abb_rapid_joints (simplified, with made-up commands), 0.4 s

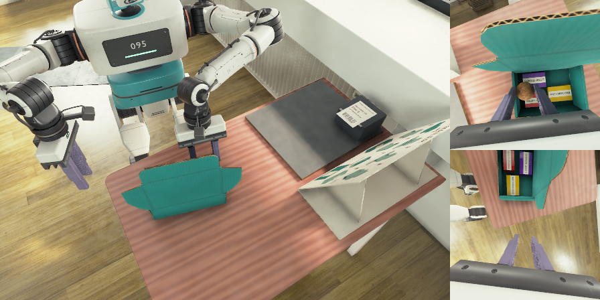R joints 108 39 -84 84 98 -105 -31, 520 -224 951, 9 0 -100, 97 -22 9, 34. L joints 110 24 -104 89 96 -78 62, 544 89 855, 25 -1 -97, -4 -100 0, 49. Torso joints 205. Base. Camera 1029 -5 1608, -57 18 -80, 33 94 -3
T_ROB_R: MoveAbsJ [107.8,38.8,-83.7,83.6,98.3,-105.1,-30.8], v10, fine, tool0;
T_ROB_R: g_MoveTo 33.7;
T_ROB_L: MoveAbsJ [110.1,23.8,-103.8,89.5,95.8,-78.1,62.0], v10, fine, tool0;
T_ROB_L: g_MoveTo 48.7;
Set_torso [205.0];
Set_base [0.0,0.0,0.0];

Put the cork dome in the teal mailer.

T_ROB_L: MoveAbsJ [106.0,4.5,-103.2,72.9,95.5,-76.7,63.4], v300, fine, tool0;
T_ROB_L: g_MoveTo 46.9;
Set_base [-0.2,0.0,0.0];
